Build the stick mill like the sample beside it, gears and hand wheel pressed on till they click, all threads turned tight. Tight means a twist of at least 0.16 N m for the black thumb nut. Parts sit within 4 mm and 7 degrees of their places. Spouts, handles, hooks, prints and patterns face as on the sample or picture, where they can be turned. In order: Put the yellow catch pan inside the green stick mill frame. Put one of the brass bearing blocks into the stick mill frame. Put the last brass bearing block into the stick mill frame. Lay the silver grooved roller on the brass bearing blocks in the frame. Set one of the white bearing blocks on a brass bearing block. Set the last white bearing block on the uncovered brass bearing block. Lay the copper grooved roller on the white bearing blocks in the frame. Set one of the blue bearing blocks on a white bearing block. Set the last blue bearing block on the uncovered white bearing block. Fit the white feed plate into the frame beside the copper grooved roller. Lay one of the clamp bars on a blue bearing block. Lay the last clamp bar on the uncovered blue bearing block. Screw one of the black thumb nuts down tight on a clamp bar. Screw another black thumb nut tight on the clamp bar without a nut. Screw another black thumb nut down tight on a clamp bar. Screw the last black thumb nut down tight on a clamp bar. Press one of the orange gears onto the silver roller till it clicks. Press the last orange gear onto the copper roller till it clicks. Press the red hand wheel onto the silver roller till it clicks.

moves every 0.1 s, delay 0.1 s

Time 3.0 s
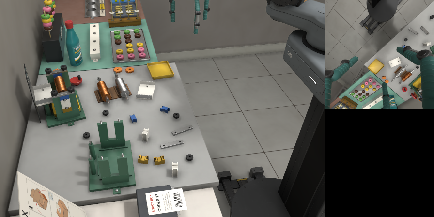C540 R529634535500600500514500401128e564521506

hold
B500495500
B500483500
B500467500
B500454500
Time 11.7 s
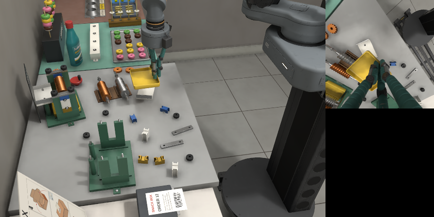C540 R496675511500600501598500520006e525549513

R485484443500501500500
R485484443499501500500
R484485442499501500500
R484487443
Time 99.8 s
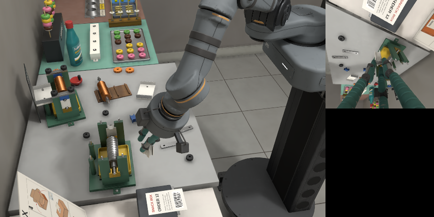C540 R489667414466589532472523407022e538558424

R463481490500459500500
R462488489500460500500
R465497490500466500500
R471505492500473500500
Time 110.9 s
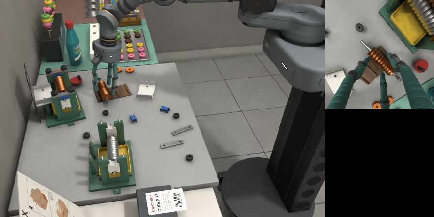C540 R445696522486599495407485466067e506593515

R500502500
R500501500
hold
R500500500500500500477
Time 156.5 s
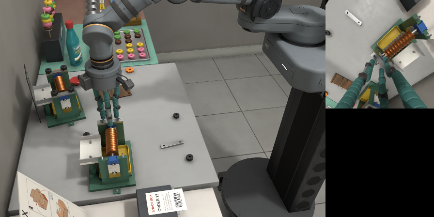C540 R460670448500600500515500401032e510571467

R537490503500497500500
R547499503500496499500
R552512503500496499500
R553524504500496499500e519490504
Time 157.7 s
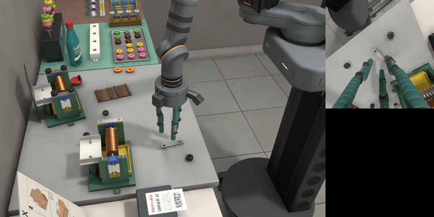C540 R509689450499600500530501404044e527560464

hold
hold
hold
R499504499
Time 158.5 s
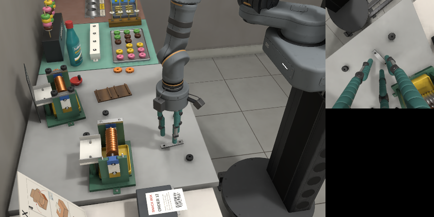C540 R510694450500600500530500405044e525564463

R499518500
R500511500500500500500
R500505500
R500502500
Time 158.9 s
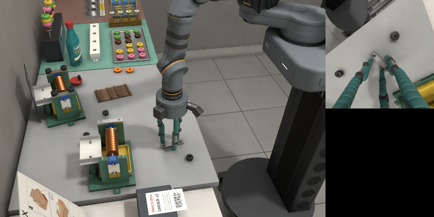C540 R510701450500600500530500405044e523571462

hold
hold
R500500500500500500476
hold
hold
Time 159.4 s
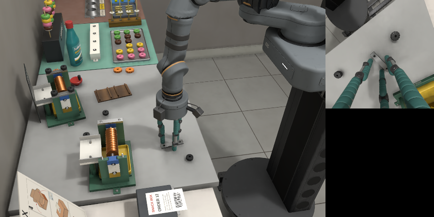C540 R510702450500600500530500405044e523571462

hold
hold
hold
hold
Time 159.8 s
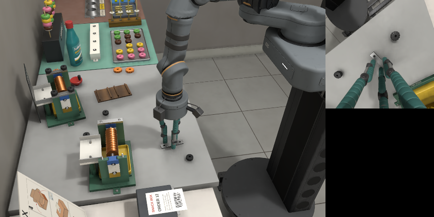C540 R510702450500600500530500405026e523571462

R500500500500500500493
hold
hold
hold
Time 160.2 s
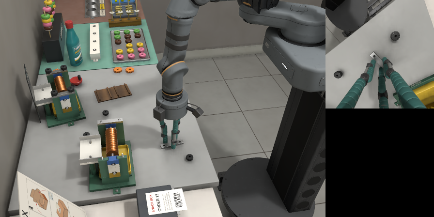C540 R510702450500600500530500405025e523571462

hold
R500496500
R500491499
R497481497
R493473493500501500500
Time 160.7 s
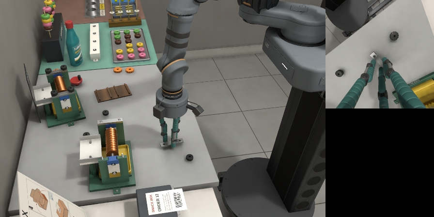C540 R509699450500600500530499405025e523569462

R485467486500502500500
R478465478500502500500
R470466471501503500500
R465468467501504500500
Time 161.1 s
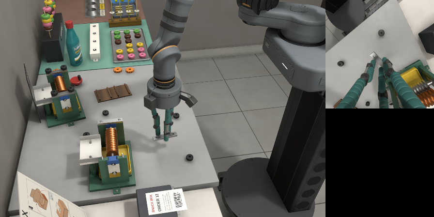C540 R503686444500600499528499404025e525560462

R463468465500504500500
R463469465500504500500
R463472465500504501500
R462476464500503501500
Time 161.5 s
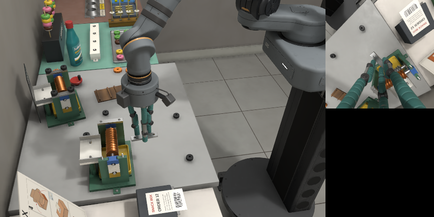C540 R485670428501600500522500402025e523559456

R462484464500503501500
R464492466500503501500
R471501472499503501500
R479506480499502502500
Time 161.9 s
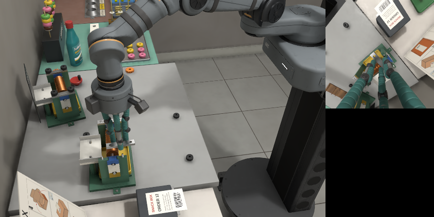C540 R469665413502600500517500401025e517570445

R489507490
R496505497
R498502499
hold
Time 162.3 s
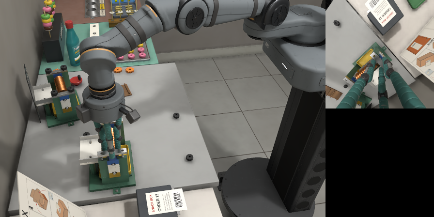C540 R465667410500600500516500401025e514580440

hold
hold
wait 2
R500500501500501500500
R500501501
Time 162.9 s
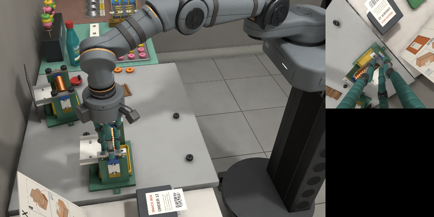C540 R465667409500600500516500401025e514580440

R501502500
R501504500501500500500
R500506500
R500507499
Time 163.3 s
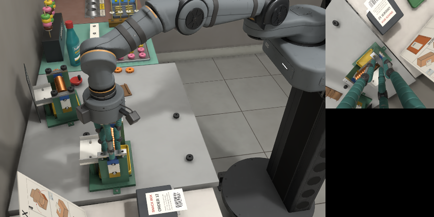C540 R465668410500600500515500401025e514581440

R500507500
R500505500
R500504500
hold
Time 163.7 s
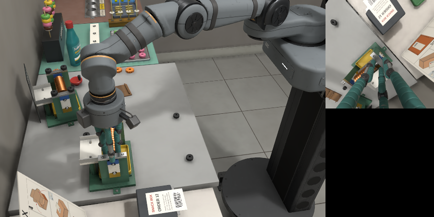C540 R465671409500600501515501401025e514583439

R500501500
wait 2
R500501500500500500510
R500501500500500500507
hold
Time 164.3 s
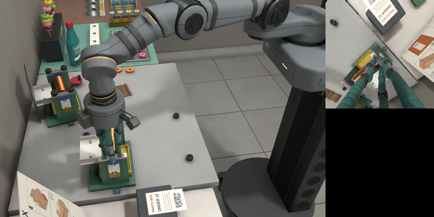C540 R465672409500600501515501401025e514583439

hold
hold
hold
R500495500
R501490501500499500500
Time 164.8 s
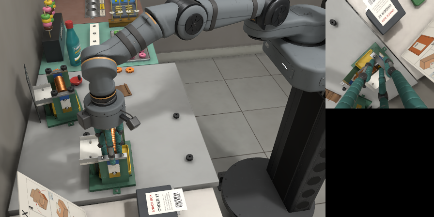C540 R465672409500600501515501401032e514583439

R508486504500493500500
R515484507500486500509
R526487511500476500500
R535493514500468499500
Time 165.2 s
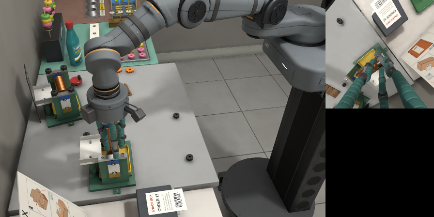C540 R468668410500600501522501403032e516575442

R541500516500463499500e518471519
R543506517500460499500
R543510518500459499500
R543512518501459499500
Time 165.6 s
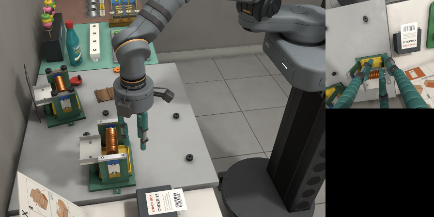C540 R485666417499600500572501431041e524560449

R543514517501460499500
R542514517501460499500
R542513518501459499500
R540512517500461498500
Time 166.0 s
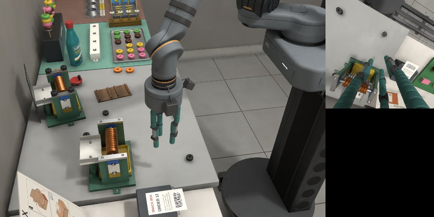C540 R504672424499600500599501486041e533554453

R537512515500465498500
R532510513501470499500
R523507509501478499500
R514505506500486499500
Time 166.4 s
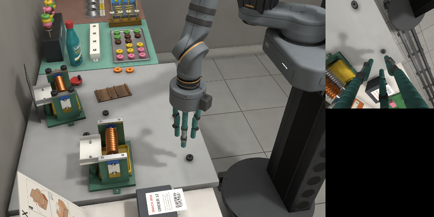C540 R520677431499600500592501539041e539552455

hold
R501501501
R500500500500500500500
hold
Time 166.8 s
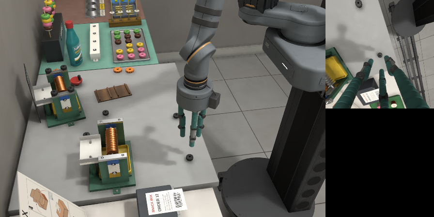C540 R524678432500600500586500550041e541552455

hold
hold
R500505500e501507502
R500513500e501515501
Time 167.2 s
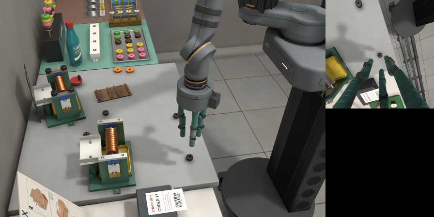C540 R524678432500600500586500551041e541552455

R500520500e500521500
R500522499e500522499
R500519499e501520501
R500512500e500514500
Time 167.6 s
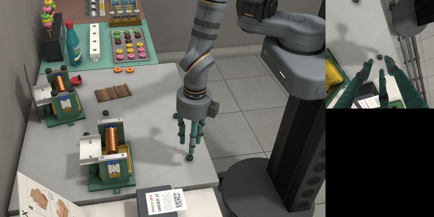C540 R524686432500600500586500551041e541560455

Re499505499
hold
hold
hold
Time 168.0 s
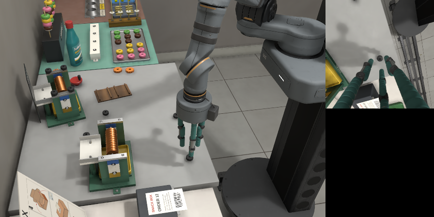C540 R524689432500600500586500551041e541563455

hold
R500500500500496500500
R500500500500492500500
R500501500500488500500
R500501500500485500500
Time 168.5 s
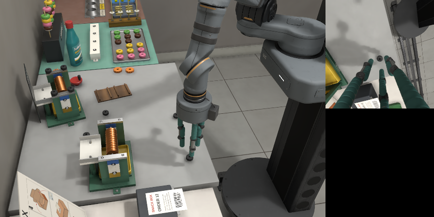C540 R524689432500600500583500556041e541563455

R500500500500487500500
R500500500500491500500
R500500500500495500500
hold
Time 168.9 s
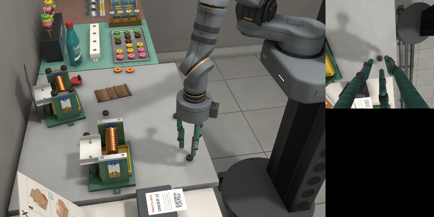C540 R524689432500600500571500570041e541563455

hold
hold
hold
R500504500
R500509500
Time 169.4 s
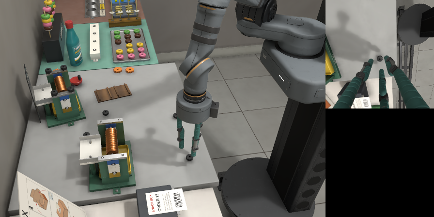C540 R524689432500600500570500571041e541563455

R500516499
R500520500
R500521500
R500518500
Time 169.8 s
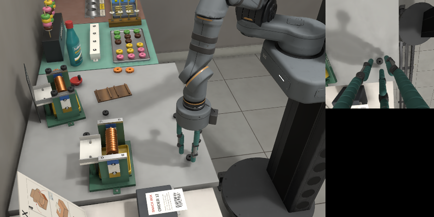C540 R524697432500600500570500571041e539568452

R500512500
R500505500500500500500
R500502500
hold
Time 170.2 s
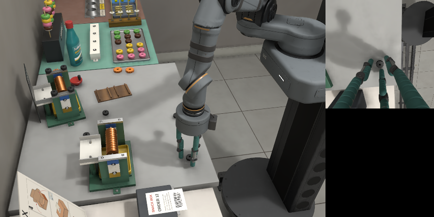C540 R524701432500600500570500571041e537572450

hold
R501500500500500500477
hold
R500500500
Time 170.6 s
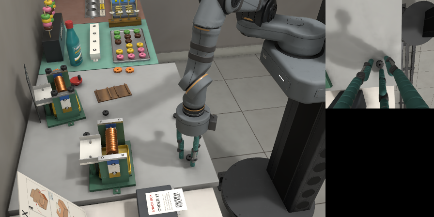C540 R524701432500600500570500571037e537573450

hold
hold
hold
hold
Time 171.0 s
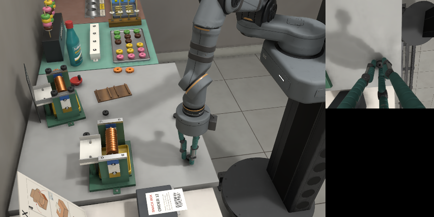C540 R524701432500600500570500571022e537573450

R500500500500500500496
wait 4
R500494500500499500500
R499488500500497500500
R493478497501494500500
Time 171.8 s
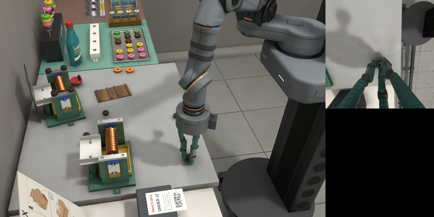C540 R524700432500600500570500572021e537572450

R484470493500491500500
R473466487500488500500
R463465482500485500500
R455466479501484500500
